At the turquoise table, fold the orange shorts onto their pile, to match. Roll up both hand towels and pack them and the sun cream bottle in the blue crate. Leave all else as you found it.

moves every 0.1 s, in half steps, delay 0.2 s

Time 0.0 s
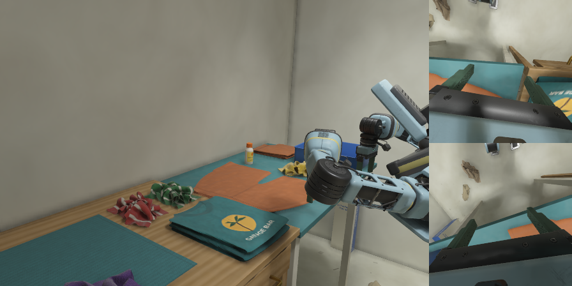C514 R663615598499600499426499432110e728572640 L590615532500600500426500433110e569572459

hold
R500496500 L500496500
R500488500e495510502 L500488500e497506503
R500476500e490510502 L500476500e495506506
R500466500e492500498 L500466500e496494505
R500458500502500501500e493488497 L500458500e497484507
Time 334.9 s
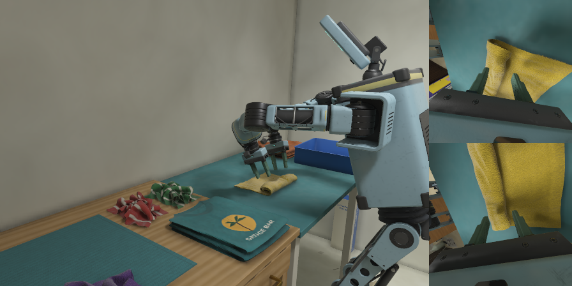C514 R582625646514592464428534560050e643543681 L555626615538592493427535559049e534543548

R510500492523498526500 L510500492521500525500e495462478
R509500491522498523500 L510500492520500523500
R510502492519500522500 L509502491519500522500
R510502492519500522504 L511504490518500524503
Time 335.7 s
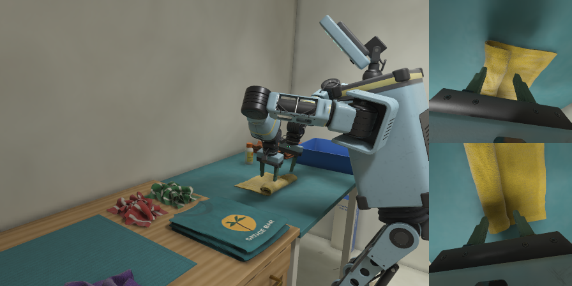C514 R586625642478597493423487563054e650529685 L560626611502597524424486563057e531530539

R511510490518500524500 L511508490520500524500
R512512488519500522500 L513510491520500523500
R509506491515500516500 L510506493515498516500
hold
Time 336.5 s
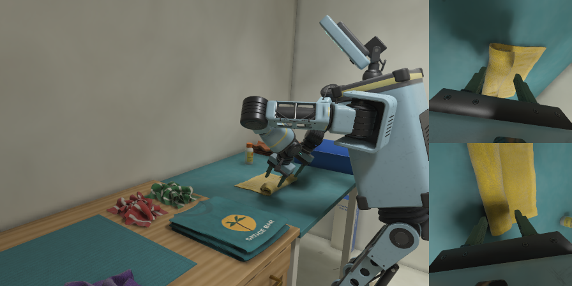C514 R590627638455588512430457557060e651536686 L564628608480588542430457557060e530538537

R503524499e500526500 L497524501497500497500
R503528499497500497500e506534505 L498528499497500497500
R502526501497500497500e507530503 L500524500497500497500
R503524499497500497500 L502522501497500497500
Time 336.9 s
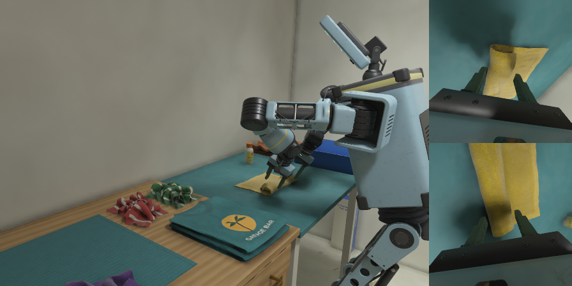C514 R591631638456589512430458558060e652541686 L564632608481589541430458557060e530541537

R501522498497500497497 L500522500497500497497
R500520500495500496497 L501522498497500497500
R499514502495500496493 L500516500497500497492
R499510502498500499500 L499508502
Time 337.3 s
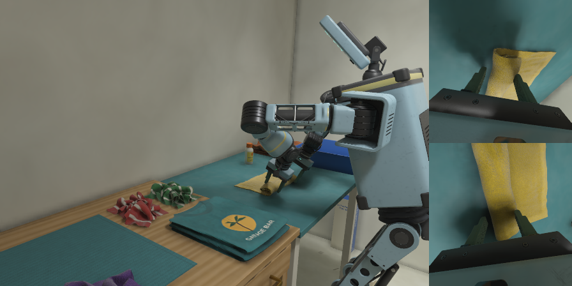C514 R591635638458590510429461558057e652544686 L564636608483590539429461558058e530543538

R497506503502500501492 L496504505500500500492
R494504504 L491502505502500501500
R492502507501500503492 L491502505502500501492
R492502507500500500500 L493504506500500500500
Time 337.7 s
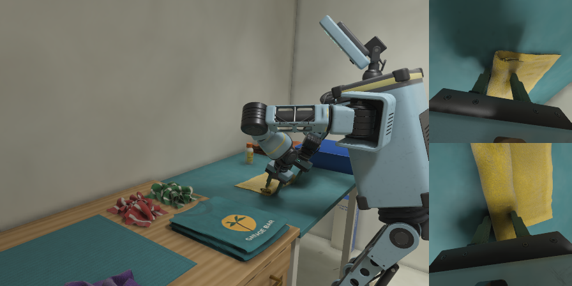C514 R591637638459591509429462559042e652545686 L564638608484591539428462559042e530544539

R493502506497500497492 L495502506496500498492
R493500506 L493502506497500497500
R496502505497500497490 L493502506497500497490
R496502505495500496490 L495502502496500494490e498504495
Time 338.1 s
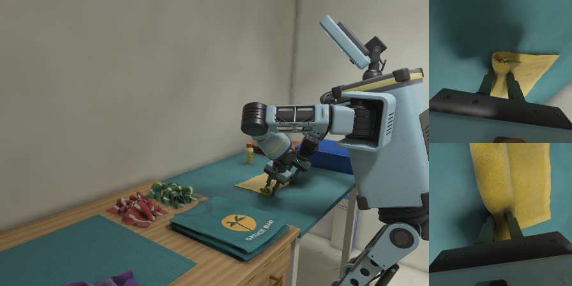C514 R589638639460591508428463559027e651545686 L563638610484591538428463559027e531544539

R497500503494500493491 L497500503494500493491e499506493
R497500503494500493491 L497500503494500493491
R497500501494500493493 L497500503496500494493
R499504502497500497494 L499504502497500497494
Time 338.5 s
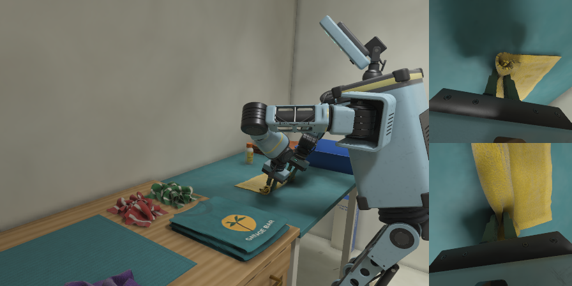C514 R588638640463593505427467560014e651544686 L562639610488593536427467560013e530544538

R500502500499500497494 L499502502498500499494
R502504501500500500494 L499502502500500500494
R502504501500500500494 L499502502500500500495
L500504500
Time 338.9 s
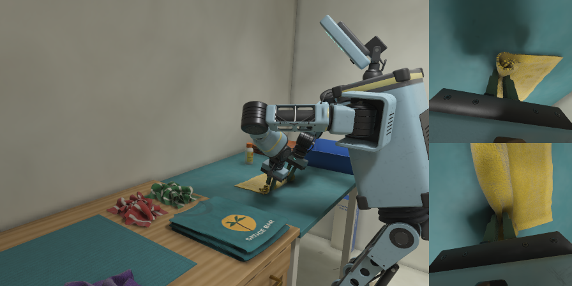C514 R588637640465594503426470561011e651542686 L561638610490594534426471561011e530543538

hold
hold
R506498496493500490500 L504496495493500492500
R510490492486500483500e491472496 L509490491487500485500
R515488487483500479500 L517488488484500482500
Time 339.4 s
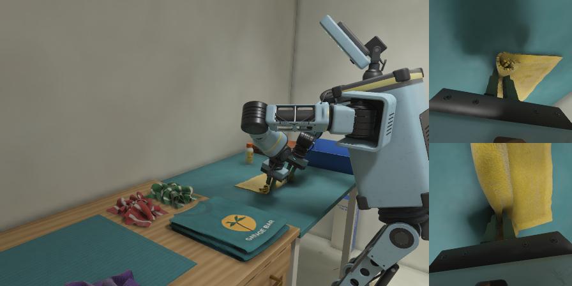C514 R588637640465594503426470561011e651542686 L561638611490594534426470561011e530543538

R519490482485500480500 L521490483483500479500
R526492477482500481500 L530490478483500479500
R536496470481500478500 L535494472482500476500
R537498471480500476500 L536498468480500476500e500496500
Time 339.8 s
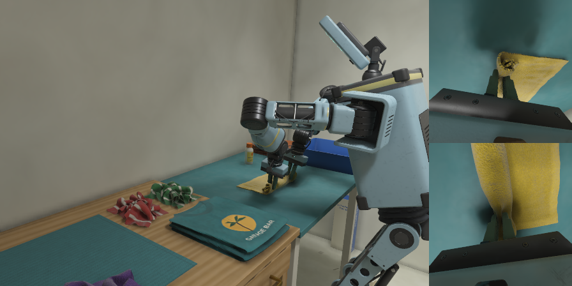C514 R591635638478597494424486563010e650537685 L564636608502597524423486563011e530539539

R532496473480500476500 L532498473480500476500
R519494482479500475500 L518494484479500475500
R505492494477500474500 L506490496477500474500
R497488503476502471500 L496488505478500472500
